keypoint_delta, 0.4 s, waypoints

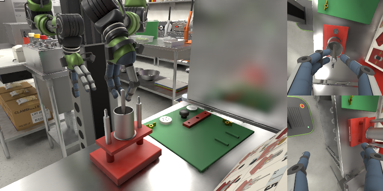R -233 270 698, 28 90 -32, 59 -43 -69, 126, tips 0 -75 146, 12 74 147, -12 74 147. L -60 208 509, 0 100 0, 70 0 -71, 24, tips 0 21 145, 12 -20 147, -12 -20 147. Camera 1307, -1 39 92, 100 1 0

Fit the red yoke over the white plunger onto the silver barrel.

R499500500501501499502499500i500500500m500500500 L506445506514500485485500514t500511500i500489500m500489500
